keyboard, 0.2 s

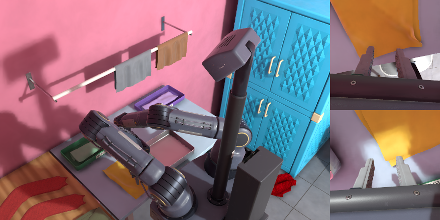R -183 1291 1169, 0 100 0, -89 0 -45, 37. L -89 1290 995, 1 100 0, 89 -1 45, 36. Base. Camera 1351, 1 65 76, 100 -2 0

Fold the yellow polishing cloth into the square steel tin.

R> d9 r2 e6 z2 L> a15 r2 s5 e6
